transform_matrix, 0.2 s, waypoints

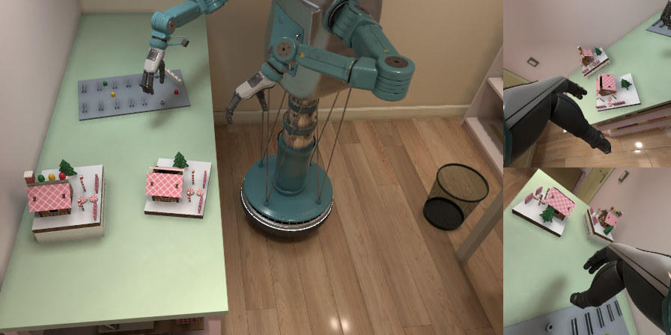R 571 -133 156, 0 0 -100, 78 63 0, 56, tips 16 11 124, 21 82 125, 4 83 126. L 412 294 313, 0 0 -100, -100 0 0, 96, tips 15 12 123, 21 -106 124, 4 -106 125. Base. Camera 880 1189 1162, -33 -60 -73, -90 43 6
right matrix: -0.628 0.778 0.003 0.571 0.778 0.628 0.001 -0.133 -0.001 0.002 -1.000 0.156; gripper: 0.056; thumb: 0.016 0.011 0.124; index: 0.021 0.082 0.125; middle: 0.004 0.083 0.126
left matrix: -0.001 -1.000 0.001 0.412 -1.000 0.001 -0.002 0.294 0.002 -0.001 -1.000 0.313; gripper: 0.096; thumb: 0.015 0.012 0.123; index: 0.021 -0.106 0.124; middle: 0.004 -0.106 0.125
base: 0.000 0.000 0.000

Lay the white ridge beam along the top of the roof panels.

right matrix: -0.580 0.815 0.003 0.553 0.815 0.580 0.000 -0.165 -0.001 0.002 -1.000 0.145; gripper: 0.036; thumb: 0.016 0.022 0.124; index: 0.021 0.070 0.125; middle: 0.004 0.071 0.126
left matrix: -0.001 -1.000 0.001 0.412 -1.000 0.001 -0.001 0.294 0.001 -0.001 -1.000 0.313
